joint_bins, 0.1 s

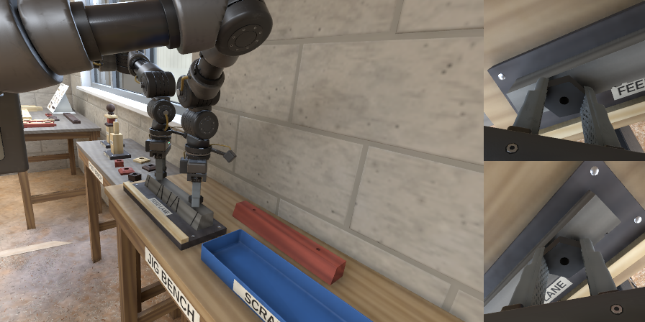R joints 111 20 -130 114 -53 6 -149, 475 -181 75, 0 0 -100, -53 -85 0, 34. L joints 99 4 -110 101 -70 5 152, 469 39 75, 0 0 -100, -56 -83 0, 34. Torso joints 741. Camera 130 -748 392, 63 72 -29, 77 -63 9

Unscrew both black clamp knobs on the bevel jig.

128 128 128 128 128 128 129 108 128 128 128 129 128 128 128 108 128
